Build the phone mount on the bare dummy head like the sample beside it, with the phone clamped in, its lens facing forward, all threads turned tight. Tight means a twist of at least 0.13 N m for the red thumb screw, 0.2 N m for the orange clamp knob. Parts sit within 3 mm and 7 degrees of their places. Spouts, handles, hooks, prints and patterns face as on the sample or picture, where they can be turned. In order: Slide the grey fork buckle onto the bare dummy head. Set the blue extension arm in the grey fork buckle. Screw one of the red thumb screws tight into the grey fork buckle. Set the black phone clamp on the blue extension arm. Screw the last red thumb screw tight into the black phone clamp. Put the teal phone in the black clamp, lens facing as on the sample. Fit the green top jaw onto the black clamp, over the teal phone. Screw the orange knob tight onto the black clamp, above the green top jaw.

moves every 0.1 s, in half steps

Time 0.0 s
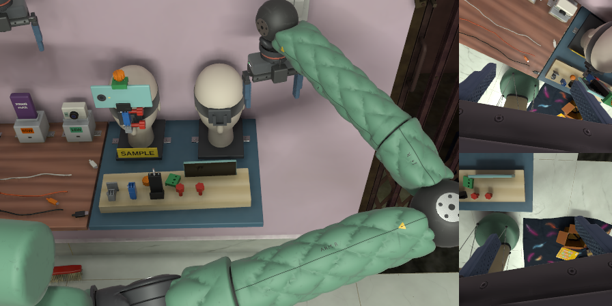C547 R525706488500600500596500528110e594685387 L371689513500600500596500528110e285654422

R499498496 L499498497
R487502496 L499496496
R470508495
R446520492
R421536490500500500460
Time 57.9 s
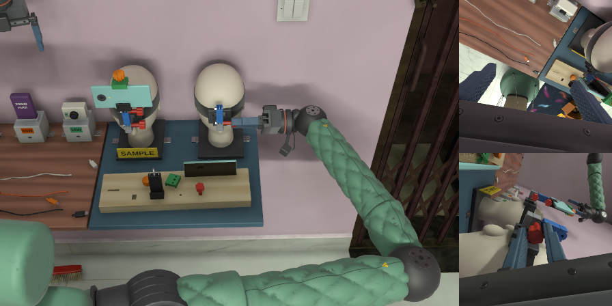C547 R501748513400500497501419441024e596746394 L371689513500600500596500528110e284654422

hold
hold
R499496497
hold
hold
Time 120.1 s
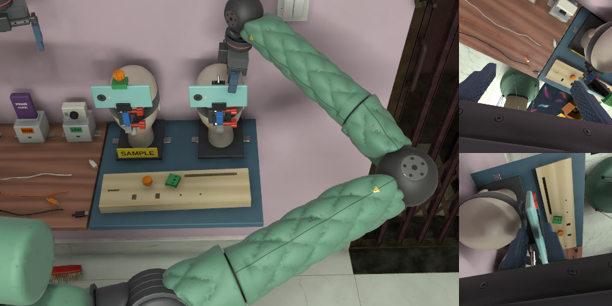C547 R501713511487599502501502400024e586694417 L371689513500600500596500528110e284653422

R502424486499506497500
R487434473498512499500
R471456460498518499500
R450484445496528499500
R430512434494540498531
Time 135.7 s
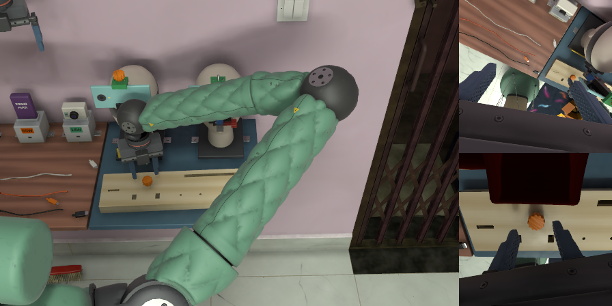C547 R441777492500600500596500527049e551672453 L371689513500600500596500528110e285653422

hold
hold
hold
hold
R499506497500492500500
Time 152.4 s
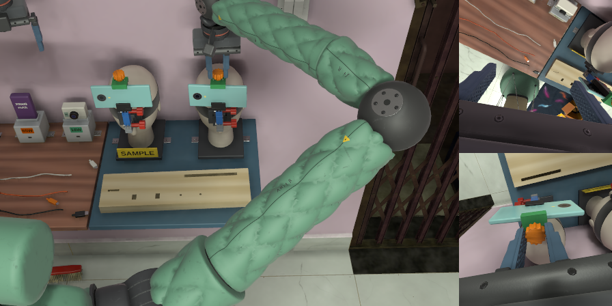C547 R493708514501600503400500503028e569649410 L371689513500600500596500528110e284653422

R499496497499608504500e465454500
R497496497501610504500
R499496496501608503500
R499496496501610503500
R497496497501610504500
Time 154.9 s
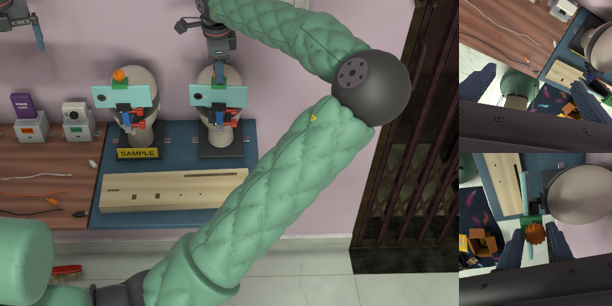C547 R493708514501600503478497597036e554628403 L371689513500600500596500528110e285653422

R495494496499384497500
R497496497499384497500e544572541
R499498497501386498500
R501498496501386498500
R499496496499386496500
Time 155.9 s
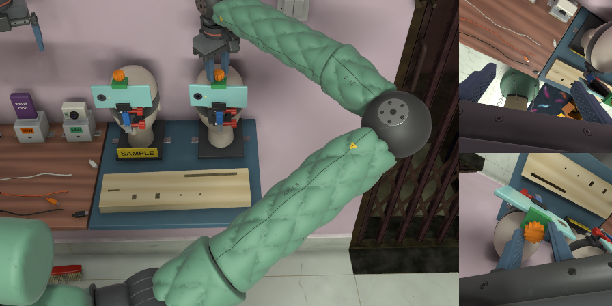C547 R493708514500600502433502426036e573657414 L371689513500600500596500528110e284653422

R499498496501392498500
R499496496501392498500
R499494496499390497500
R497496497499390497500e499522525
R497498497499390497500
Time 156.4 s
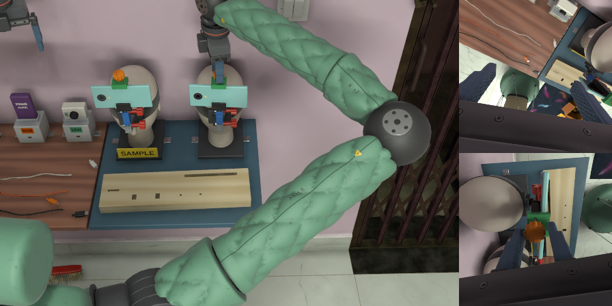C547 R493708514500600502520502402036e576666418 L371689513500600500596500528110e284653422

R499498497501390498500
R499496497501390496500
R499496496501388496500e495518522
R499496496499390497500
R499498497499390497500
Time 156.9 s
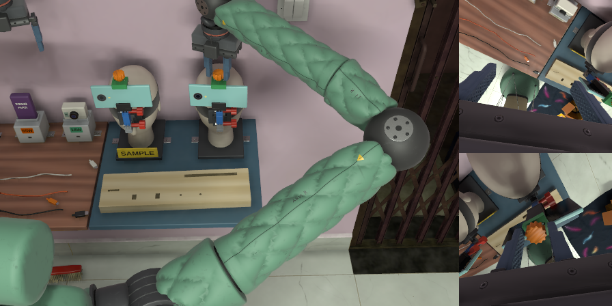C547 R493708514500600502597500477036e577672420 L371689513500600500596500528110e284653422

R499496497499388496500e497512518
R499496497499398496500
R497496497501416498500
R497496497500440500464
R499496496500470500500
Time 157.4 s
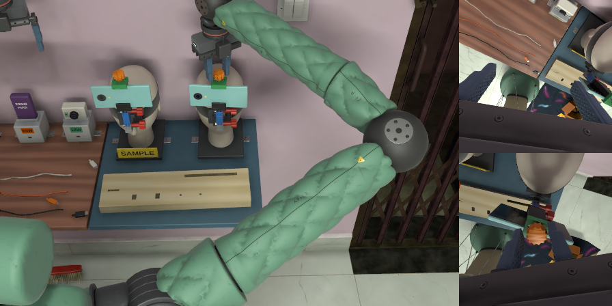C547 R493708514500600503586498552036e578675421 L371689513500600500596500528110e284653422

hold
hold
hold
hold
hold
hold
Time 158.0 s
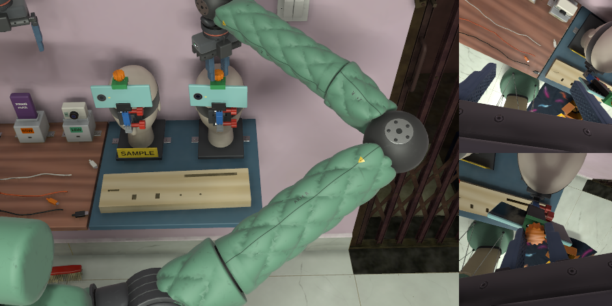C547 R493708514501600503585498553028e578675421 L371689513500600500596500528110e284653422

R499496497500536500500e493496508
R499496497499574502500
R499496497499596502500
R497496497501604503500e491482503
R497496495501608503500
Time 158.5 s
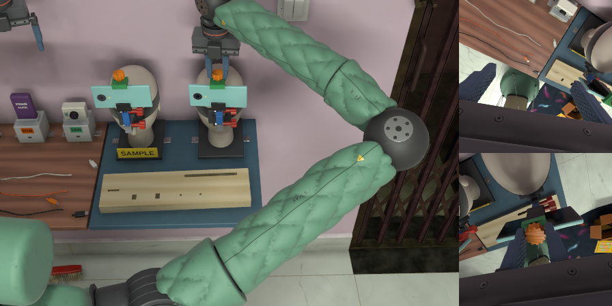C547 R493708514501600503598500479028e577673420 L371689513500600500596500528110e284653422

R499496496499608502500
R499496496499608502500e488480505
R499496496499610502500
R499496496499610504500
R499496496499610504500
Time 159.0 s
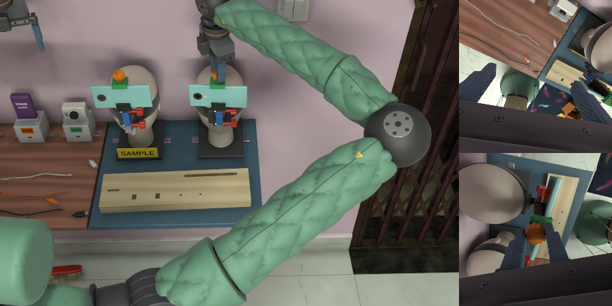C547 R493708514500600503531503405028e576668418 L371689513500600500596500528110e284653422

R497496495499608502500e484474504
R497496495499608502500
R497496497499612504500
R499496497499612504500
R499496496499610504500e480468502
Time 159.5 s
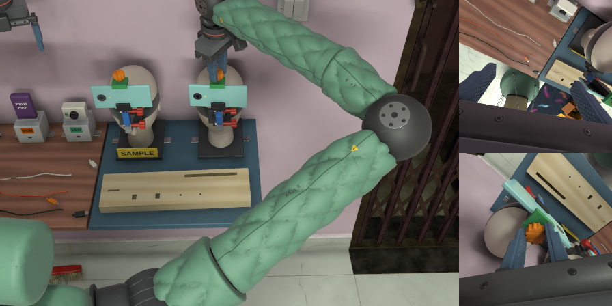C547 R493708514501600503434503425028e574660415 L371689513500600500596500528110e284654422

R497496495501612504500
R497496495499608504500
R497496495499610504500e475460501
R497496497499610504500
R499496497501612504500
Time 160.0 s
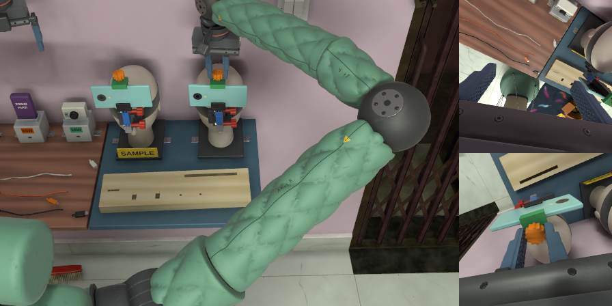C547 R493708514501600503402500519028e569649411 L371689513500600500596500528110e284653422

R499496497501608504500
R499496497501608503500e463452497
R497496497501612503500
R497496497501608504500
R499496497501608504500
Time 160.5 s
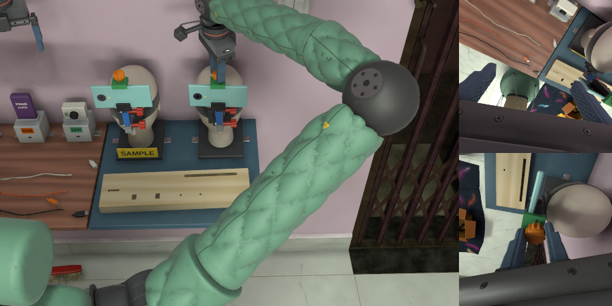C547 R493708514500600503467498594028e560635406 L371689513500600500596500528110e284653422

R499496497501612503500
R499496497501610503500e435442499
R499496497501608503500
R499496497501610503500
R499496497501604503510e423444506
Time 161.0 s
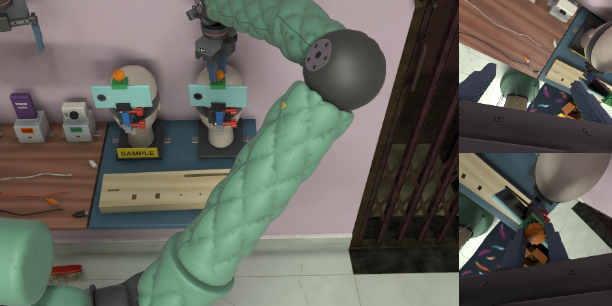C547 R493708514501600503564498577028e542617400 L371689513500600500596500528110e285654422

R499496497502566501508
R499496496500522500500
hold
hold
hold
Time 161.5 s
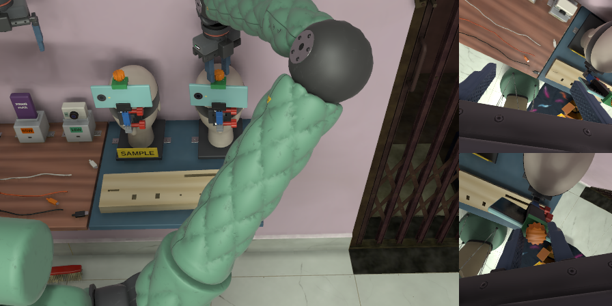C547 R493708514501600502577498563036e537612399 L371689513500600500596500528110e285653422

hold
hold
R499496497
R501496498500486500500
R499496497501458498500
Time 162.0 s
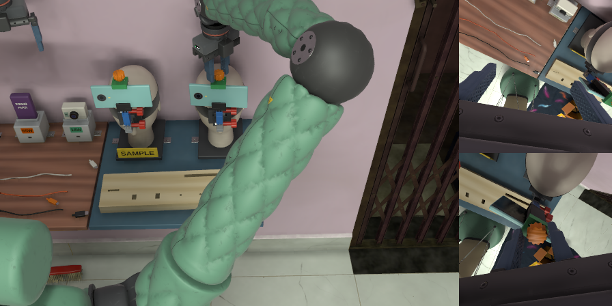C547 R493708514501600502575498567036e538613399 L371689513500600500596500528110e285653422

R499498497501428498500
R499498496499404497500
R501498496499390497500e570574538
R499496497501384498500
R497496497501384498500
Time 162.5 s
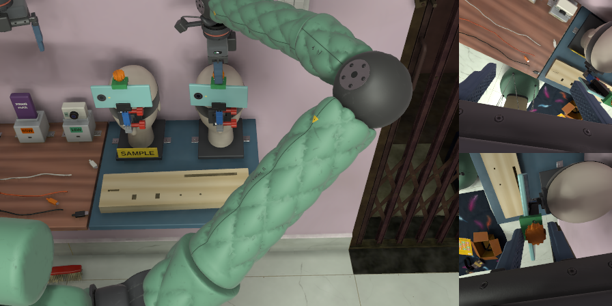C547 R493708514500600503483497598036e555629403 L371689513500600500596500528110e285653422

R497496497501386496500
R497496497499388496500e538566539
R497496497499384496500
R499498497499386497500
R499496496501386498500
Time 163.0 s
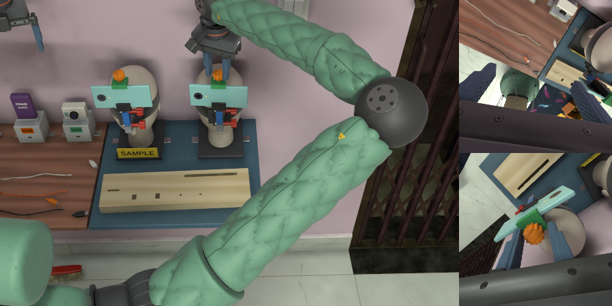C547 R493708514500600502405500531036e567646410 L371689513500600500596500528110e285654422

R499496496501386498500
R499496497499386497500e515546532
R497498497499386496500
R499498497501384496500
R499496497501386498500
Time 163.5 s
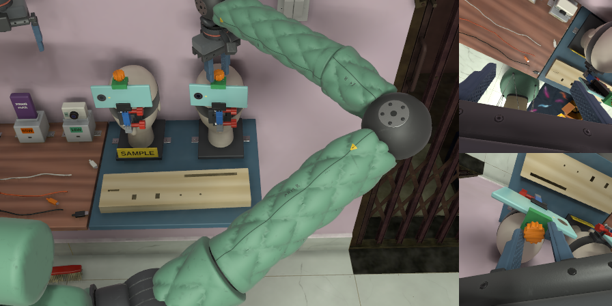C547 R493708514500600503428502430036e573658414 L371689513500600500596500528110e284654422

R499496496499388497500e504532526
R497496495499392497500
R499498497499390496500
R499496497501392496500
R497496495499392497500e502524521
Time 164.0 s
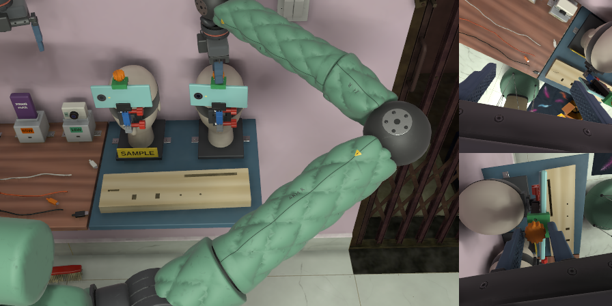C547 R493708514501600503524502403036e576666417 L371689513500600500596500528110e284654422

R499496496499390497500
R499498497501392498500
R499496497501392498500
R499496497499390496500e496516520
R497496497499388496500
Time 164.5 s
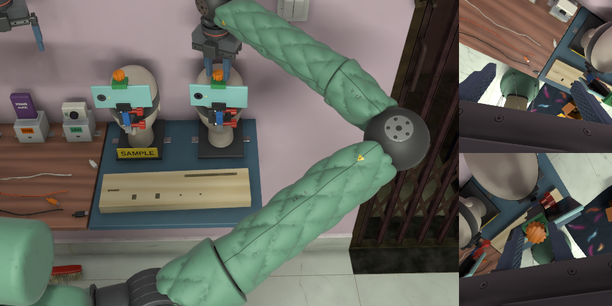C547 R493708514501600503596500471036e577672420 L371689513500600500596500528110e284653422

R499498497499390497500
R499496497499394497500
R499496497501408498500e497514516
R499496496501428498464
R499496496501456498500
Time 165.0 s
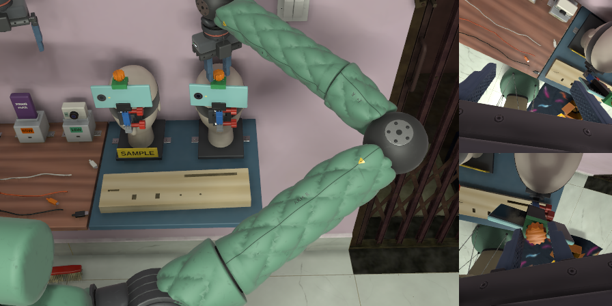C547 R493708514500600503586498551036e578676421 L371689513500600500596500528110e284653422

hold
R497496497
hold
hold
R499496497499534502500
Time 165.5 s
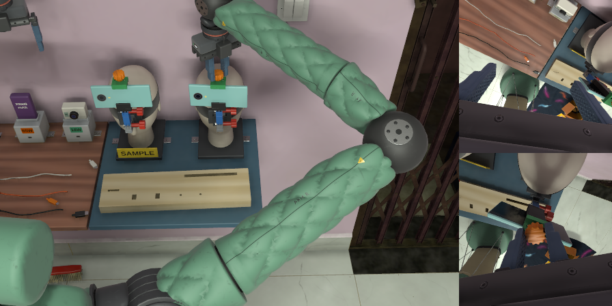C547 R493708514501600503586498550028e578676422 L371689513500600500596500528110e284653422

R499496497499568502500
R499496496501588503500e492488506
R499496496501602503500
R499496497501610503500
R497496497499612502500e488480505
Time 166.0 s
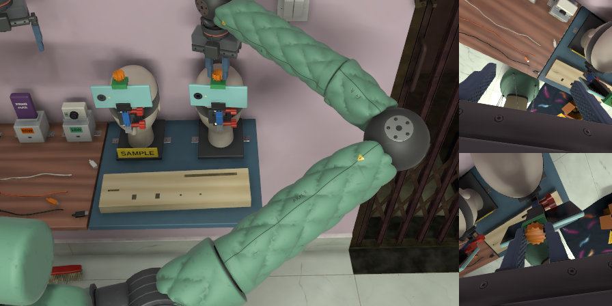C547 R493708514500600503596500472028e577672420 L371689513500600500596500528110e284653422

R499496496499610502500
R499496496499608504500
R499496496501610504500
R497496495499610502500e486476504
R497496495499608502500
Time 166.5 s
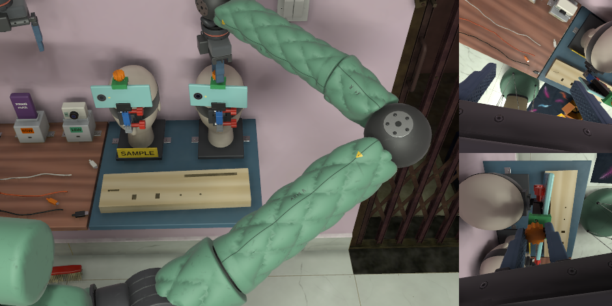C547 R493708514501600503514503401028e576667418 L371689513500600500596500528110e284653422

R497496497499610504500
R499496497499610504500
R499496496499610504500e483472501
R497496495501608504500
R497496495499610504500
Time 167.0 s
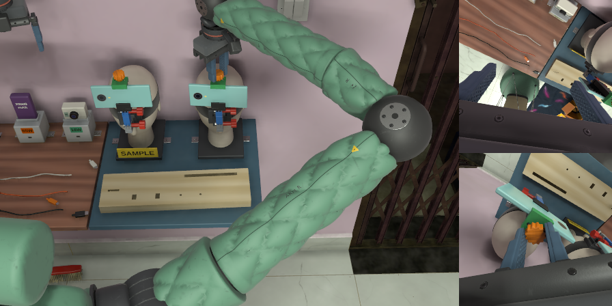C547 R493708514500600503429503430028e574660414 L371689513500600500596500528110e284654422

R497496497499608504500e479464502
R497496497499610504500
R499496496499610504500
R499496496501610504500e471456497
R497496495501610503500
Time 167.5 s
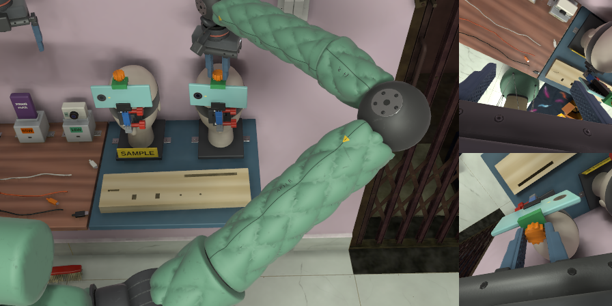C547 R493708514501600503407499535028e569649410 L371689513500600500596500528110e284653422

R497496497499608504500
R497496497501612504500e461452498
R499496497501608504500
R499498497501456498500
hold
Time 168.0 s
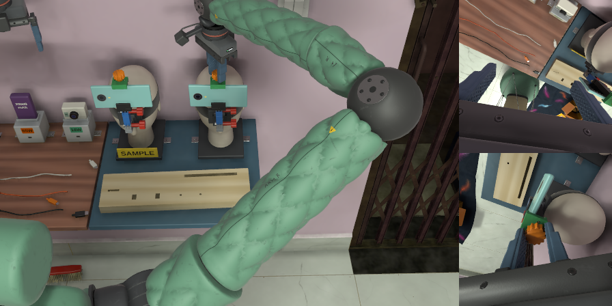C547 R492708514501600503432499574028e563639407 L370689513500600500596500528110e285654422

hold
R501496496500488500500
R499498496
hold
R499498496501498498509
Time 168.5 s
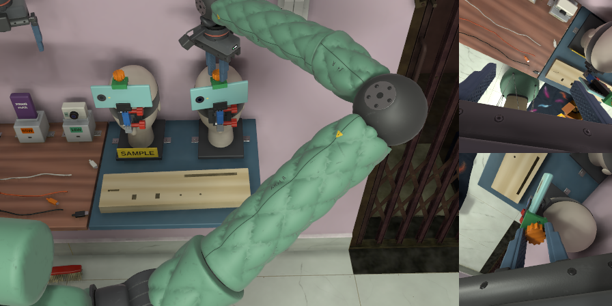C547 R493708514500600503423498564028e566643408 L371689513500600500596500528110e284654422

R499498496501504498500
R499498496501514498500
R499498496501518498509
R499498496501518498500
R499498496501516498509
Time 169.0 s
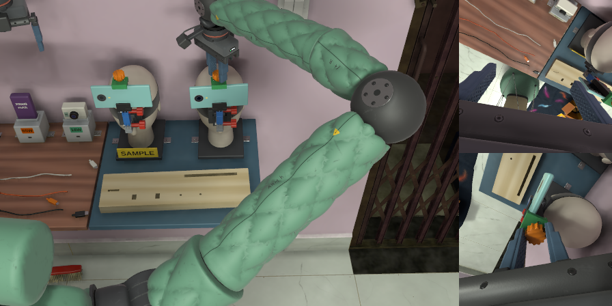C547 R493708513501600504433498574029e565641407 L371689513500600500596500528110e285654422

R499498497501512498500
R499498497500508500500
R499498497500506500516
hold
hold
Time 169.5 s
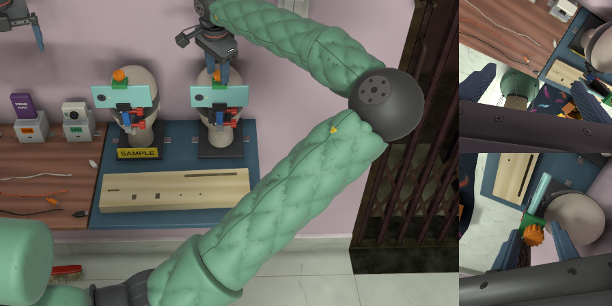C547 R493709514502600504437498578045e563639407 L371689513500600500596500528110e285654422

R497494495
hold
hold
hold
R499480497
R499462497
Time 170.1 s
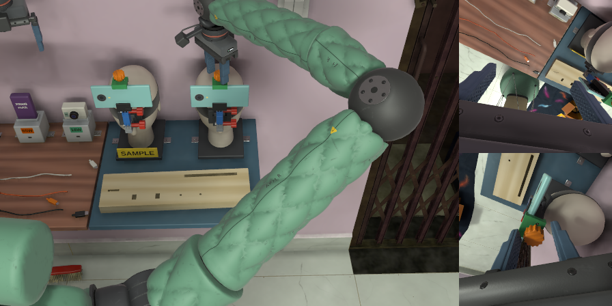C547 R493707513502600504437498578045e563639407 L371689513500600500596500528110e285654422

R501438496
R506424495
R513424491
R520430489
R522452490
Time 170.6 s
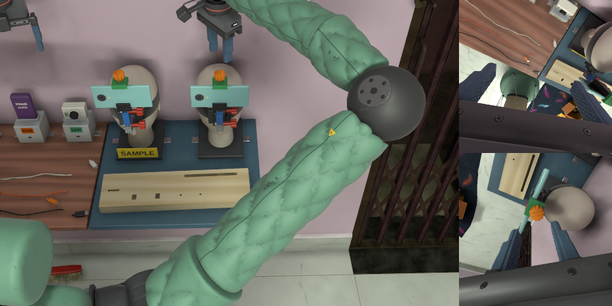C547 R495689512502600504437498578045e562634402 L371689513500600500596500528110e285653422

R521468492
R512484495
hold
hold
hold
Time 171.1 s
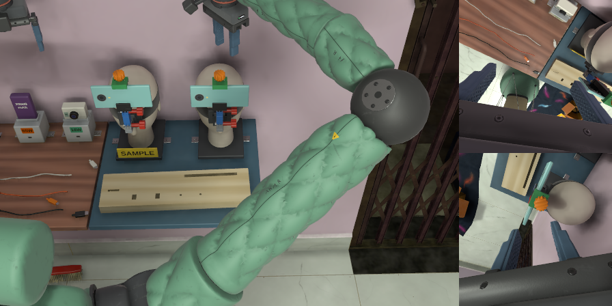C547 R499686512502600504437498578045e562634400 L371689513500600500596500528110e285654422

hold
hold
hold
hold
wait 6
R499478496
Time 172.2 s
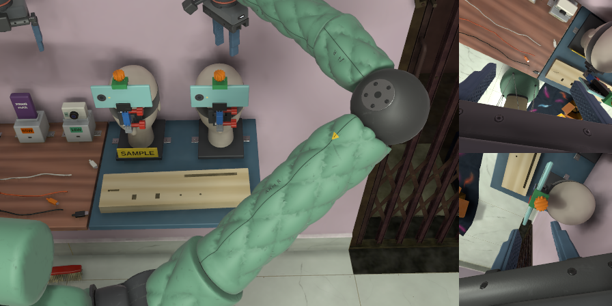C547 R499685512502600503437499578045e562634400 L371689513500600500596500528110e285654422

R499464496500496500500
R502476492500484500500
R507500490501466498500
R511520493499442497500e529546528
R510530495498424499483
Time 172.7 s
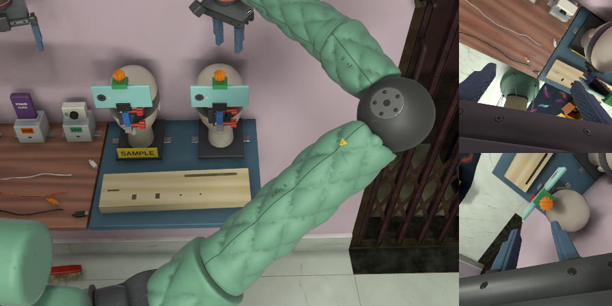C547 R500685511502600504415500552045e566639401 L371689513500600500596500528110e285653422

R509536499498412499500
R504534499501406498500
R499530502501400498500
R499528504501398498500e519556539
R504526501501402498500
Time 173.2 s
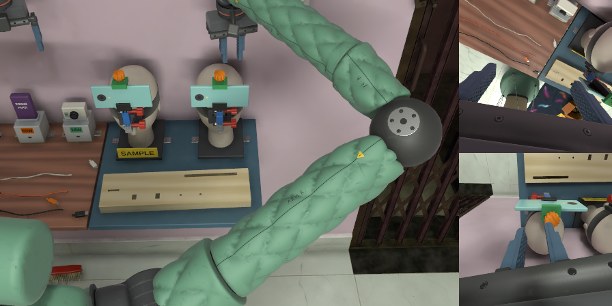C547 R502694512500600504406501465028e575655407 L371689513500600500596500528110e284653422

R509528499500400500500
R511530493500400500500
R507530490503406499500
R505528489503412499500e514546517
R502526492503422499500e512542516
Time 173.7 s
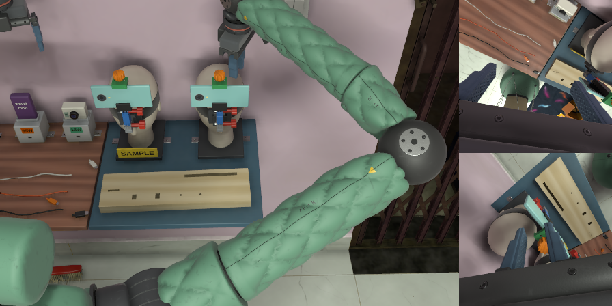C547 R504702511498600504462502408028e582670410 L371689513500600500596500528110e284653422

R500526494503438499500
R499522496503454499500
R499518496500466500500
R499512497500478500500
R497508497
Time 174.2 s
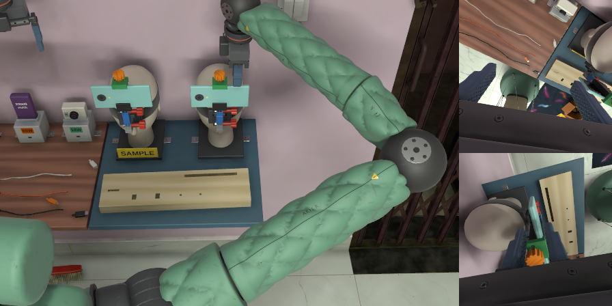C547 R505709511496600503503504400028e584677411 L371689513500600500596500528110e284653422

R497506497
R499502497
hold
hold
R497514497
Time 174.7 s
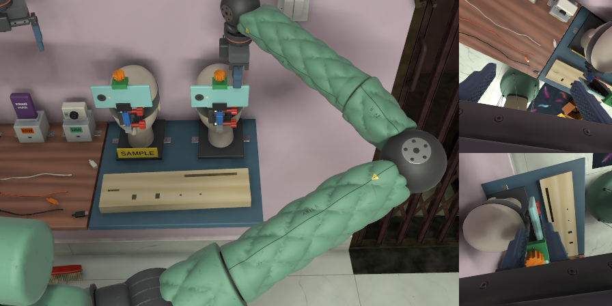C547 R504711511497600504503504400028e584677411 L371689513500600500596500528110e284653422

R497530497
R499532497
R499526497
R499516497
R497508497
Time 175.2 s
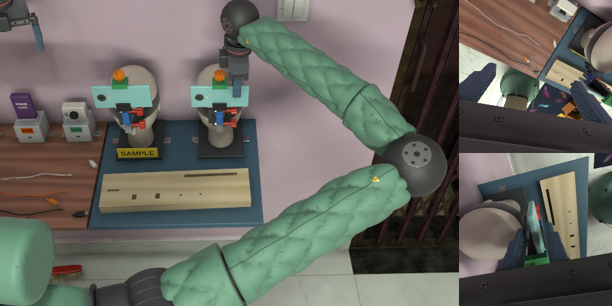C547 R504718511496600503503504400028e585680411 L371689513500600500596500528110e284653422

hold
hold
R499496497500500500472
hold
hold
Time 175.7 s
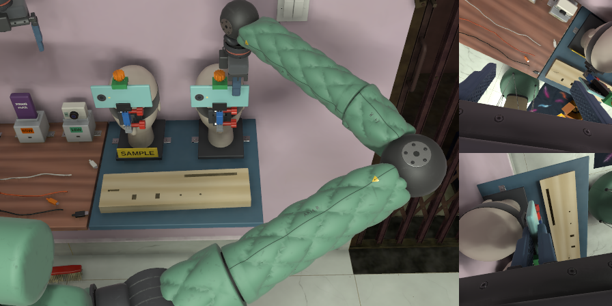C547 R504719511496600503503504400008e585680411 L371689513500600500596500528110e284653422

hold
R499496496
hold
hold
R497496497
R495496496
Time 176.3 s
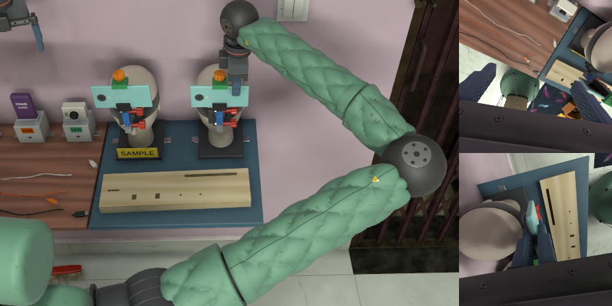C547 R504719511496600504503504400008e585681411 L371689513500600500596500528110e284653422

hold
hold
hold
R497496497501500498500
R497496497499502496500
R495496496499502496500
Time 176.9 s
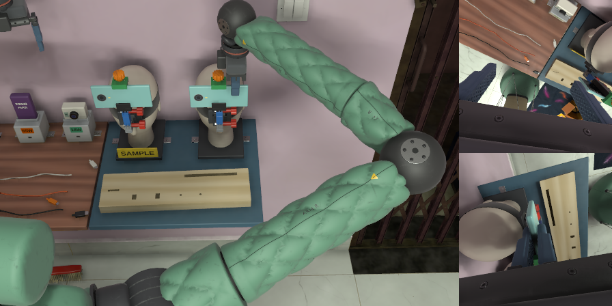C547 R503719511499600503502503400008e584679412 L371689513500600500596500528110e284653422

R495496496
R497498497501500498500
hold
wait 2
R499498497500500500509
hold
